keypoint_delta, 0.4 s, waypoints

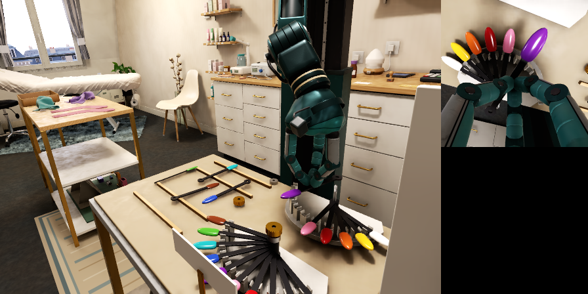R 152 248 468, -1 100 -3, -47 2 88, 0, tips 0 -9 153, 6 4 153, -6 4 152. Base. Camera 377, -2 35 93, 100 6 0

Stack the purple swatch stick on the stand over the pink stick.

R514517494504501507502501506t500510495i488493493m511494493 B500500500
